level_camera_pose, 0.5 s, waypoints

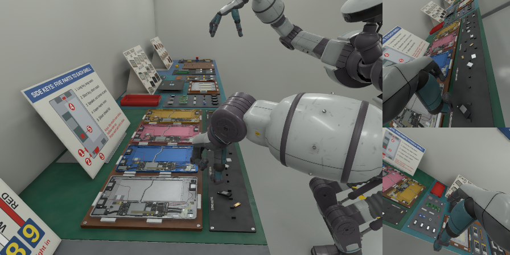R 181 84 1377, 0 100 0, -100 0 10, 119, tips 21 -14 152, 30 130 154, 6 130 155. L 41 415 596, -6 100 -2, 50 1 -87, 22, tips 24 -28 134, 25 -88 135, 9 -54 93. Base. Camera 444, 0 41 91, 100 1 0
R545521594500600500400500510119t500500500i500500500m500500500 L510604399494600498550501413022t500500500i500500500m500500500 B500500500

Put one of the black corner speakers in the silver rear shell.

L521606385498598481582491444023
